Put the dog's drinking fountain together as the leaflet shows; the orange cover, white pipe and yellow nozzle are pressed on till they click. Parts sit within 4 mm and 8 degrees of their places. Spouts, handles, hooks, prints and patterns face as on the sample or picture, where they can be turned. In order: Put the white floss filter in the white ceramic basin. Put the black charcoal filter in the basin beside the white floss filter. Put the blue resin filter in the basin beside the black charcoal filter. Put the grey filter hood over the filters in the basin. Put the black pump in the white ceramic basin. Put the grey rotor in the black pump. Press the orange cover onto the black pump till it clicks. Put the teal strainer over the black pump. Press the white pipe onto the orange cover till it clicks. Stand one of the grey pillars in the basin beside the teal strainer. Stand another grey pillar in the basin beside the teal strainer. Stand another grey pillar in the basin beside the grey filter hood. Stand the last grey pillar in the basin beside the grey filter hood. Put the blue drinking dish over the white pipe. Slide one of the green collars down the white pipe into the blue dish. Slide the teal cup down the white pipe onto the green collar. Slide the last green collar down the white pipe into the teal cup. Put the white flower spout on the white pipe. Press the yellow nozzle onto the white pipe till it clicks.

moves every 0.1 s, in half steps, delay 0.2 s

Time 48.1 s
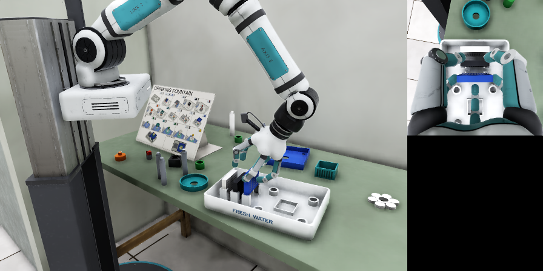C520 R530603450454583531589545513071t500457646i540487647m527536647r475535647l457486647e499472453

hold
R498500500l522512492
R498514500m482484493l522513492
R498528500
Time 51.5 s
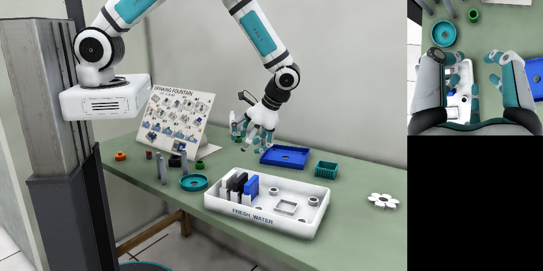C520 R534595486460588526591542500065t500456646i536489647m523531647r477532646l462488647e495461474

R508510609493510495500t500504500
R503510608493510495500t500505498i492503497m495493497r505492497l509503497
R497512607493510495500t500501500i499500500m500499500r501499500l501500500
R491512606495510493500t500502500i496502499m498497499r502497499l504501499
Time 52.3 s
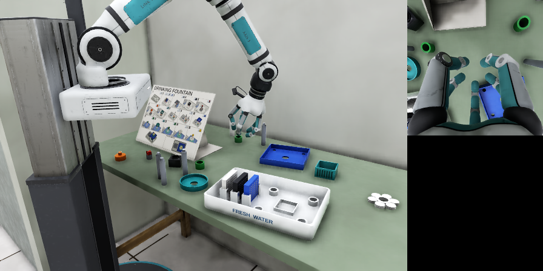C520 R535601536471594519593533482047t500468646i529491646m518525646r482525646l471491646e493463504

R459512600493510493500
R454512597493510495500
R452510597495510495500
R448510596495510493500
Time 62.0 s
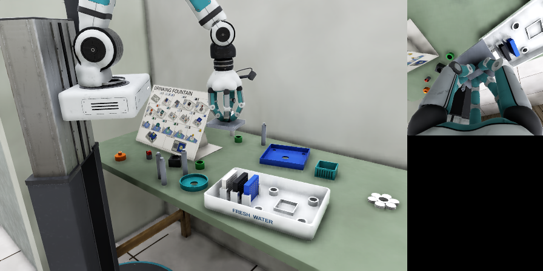C520 R516572484502600504445504416010t500487646i522494647m507511646r493511645l478494647e451431479

B500499500
B502491500
Rm490473479 B506477500
B510461500
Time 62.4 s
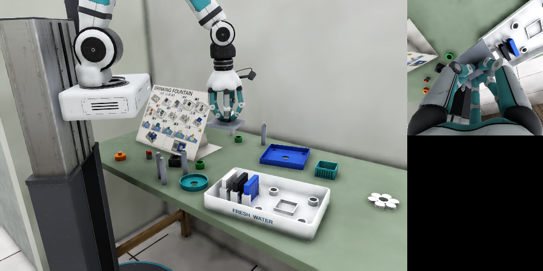C520 R516572484502600503445504417010t500486647i522494647m507511646r493511645l478494647e451430478

B512451500
B513448499
B512452499
Ri457508465m491473480r509474481 B510463500
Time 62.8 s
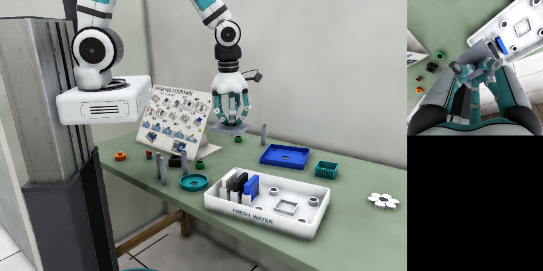C520 R520572469502600503445504416010t500486647i522494647m507511646r493511645l478494647e455430465

B506479500
hold
hold
hold
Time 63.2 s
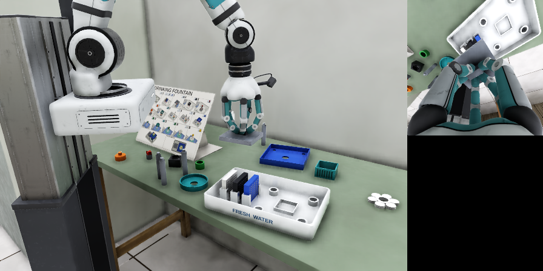C520 R525572452502600504445504417010t500486647i522494647m507511646r493511645l478494647e459430449

hold
Ri457507465m492473481r508475482l543507466
hold
hold
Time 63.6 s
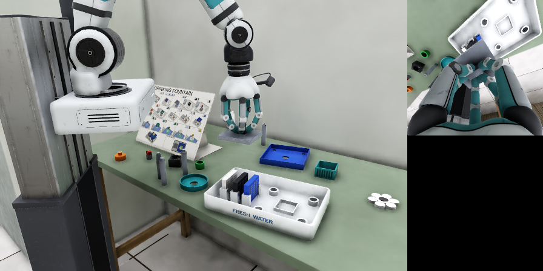C520 R524572454502600503445504417010t500486647i522494647m507511646r493511645l478494647e459430449

hold
hold
R498506498e500508500
R498520498e500520500
R498534498i456507464m492474482r507475483e500534500
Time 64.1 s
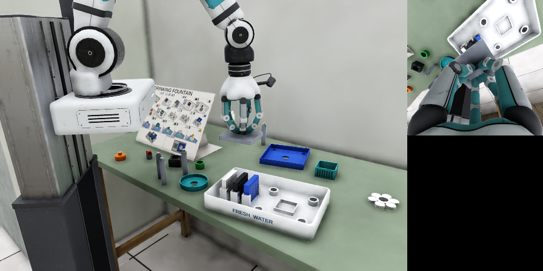C520 R525572453502600503445504417010t500486647i522494647m507511646r493511645l478494647e459431449

R498546498e504542501
R498552500e508546499
R498546500e504544501
R498540498e500542500
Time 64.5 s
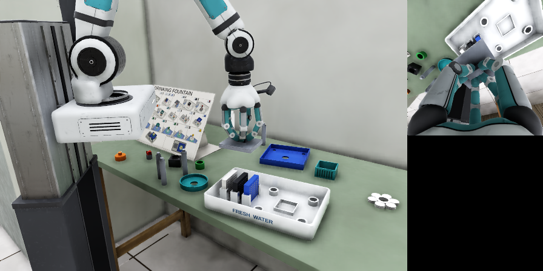C520 R525581453502600503445504417011t500486647i521494647m507511646r493511645l478494647e461440449

R498536498m493474483e498540500
R498538498e498540500
R498540498r506476484l544506465e500542500
R498538498e498542500
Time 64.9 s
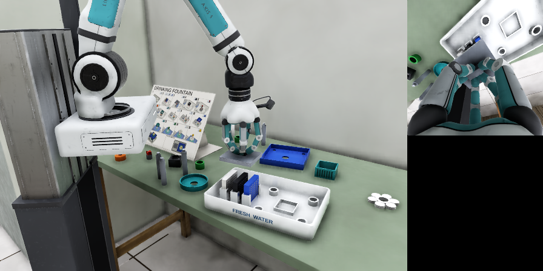C520 R525589453502600503445504417011t500486647i521494647m507511646r493511645l478494647e461446449

R498530500e490538500
R498514500e488526500
hold
R498498498i456507463m494475483
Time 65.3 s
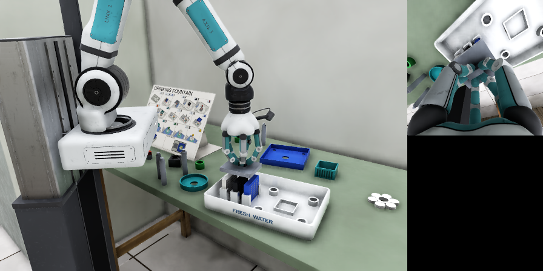C520 R525598453502600503445504417011t500486647i522494647m507511646r493511646l478494647e460455449

hold
hold
R496508499
R496516499m495475484r505476485
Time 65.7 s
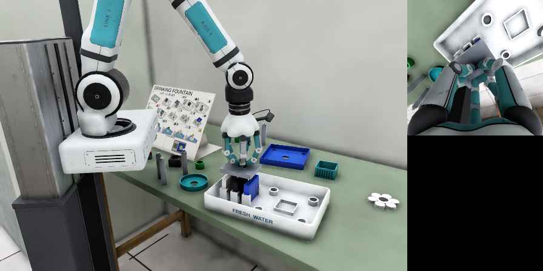C520 R525598453502600503445504417011t500486647i522494647m507511646r493511646l478494647e459456449

R496518499
R498514500
R498508500
hold
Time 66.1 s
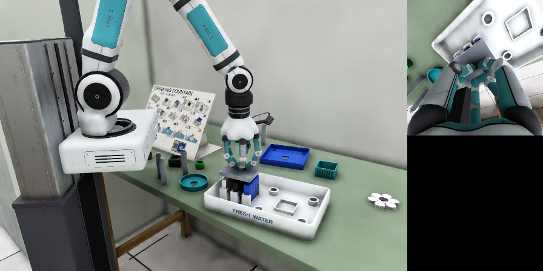C520 R524601454502600503445504417011t500486647i521494647m507511646r493511646l478494647e461457449

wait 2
Rr505477485l544506464
R498500498
R496500499
hold
Rm496475485r504477486
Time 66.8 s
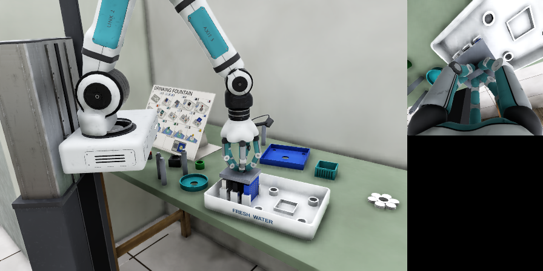C520 R524602454502600503445504417011t500486647i522494647m507511646r493511646l478494647e463457449

hold
hold
R500504498500502500500
R500508498500504500500
R500512498500504500500
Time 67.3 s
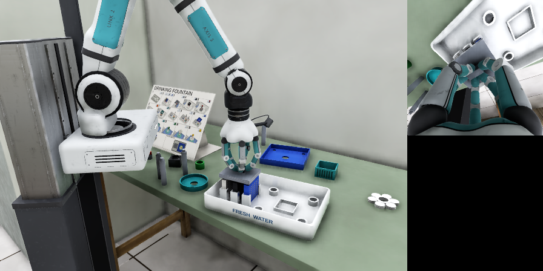C520 R524602454502600503445504417011t500486647i522494647m507511646r493511646l478494647e462457449

R498512498
R496514497
R498512500
R498506500
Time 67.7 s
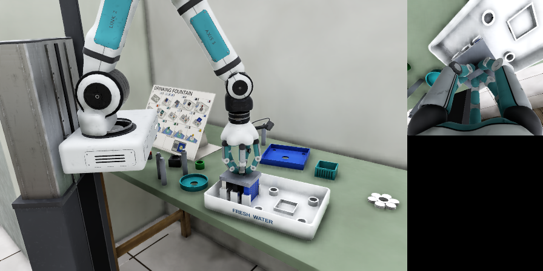C520 R524605454502600503443503418011t500486647i522494647m507511646r493511646l478494647e465458450

Rm497475485r503477487l545505463
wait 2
Rt500497497i490500493m504506500r496506500l510500493
Rt500491498i506498499l494498499
Rt500491498i506498499l493498499
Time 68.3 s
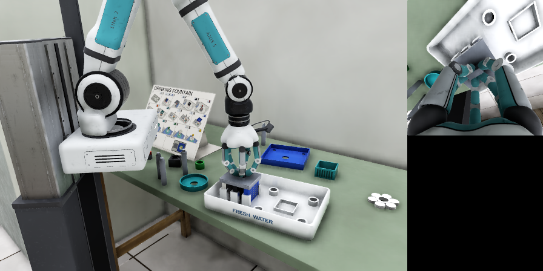C520 R524606454502600503443504418011t500486647i522494647m507511646r492511646l478494647e466459450

R498500498t500490498i507498499m505505500r496506500l493498499
Rt500487500i507498499m504506499r496506499l493498499
Rt500483502i509496501m504505500r496505500l491497501
Rt500483503i511496502m505506500r495506500l489496502
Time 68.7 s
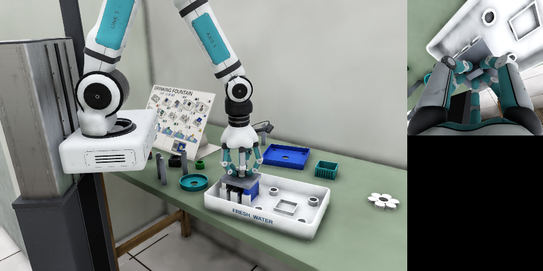C520 R524607454502600503443503418026t500477644i527492645m511516646r489516645l473492645e467459450

Rt500489502i510496502m506507501r494508501l490496502
Rm506507501r494508501l494497501
Rm506508501r493509501
Rm506509501r493509501
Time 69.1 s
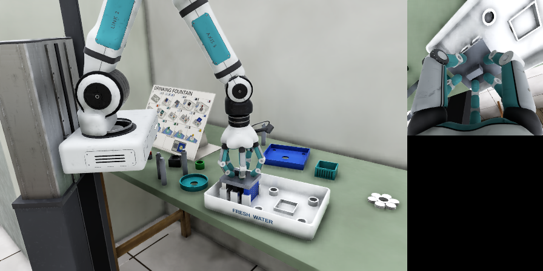C520 R524607454502600503443504418052t500458646i539488647m517524646r483525645l461488647e467459450

Rm505508500
R498494498t500501500i499500500m503504500r498503500l501500500
R498476498
R496454501500498500500
